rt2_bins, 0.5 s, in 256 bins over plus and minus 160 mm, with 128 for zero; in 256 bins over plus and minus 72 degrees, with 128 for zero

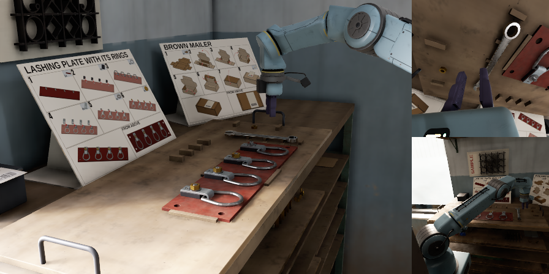R 628 -423 907, 0 -1 -100, -54 84 -1, 26. Base. Camera 256 816 1187, 41 -87 -26, -91 -42 -2

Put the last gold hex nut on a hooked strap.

0 139 102 128 104 163 179 163 128 128 128
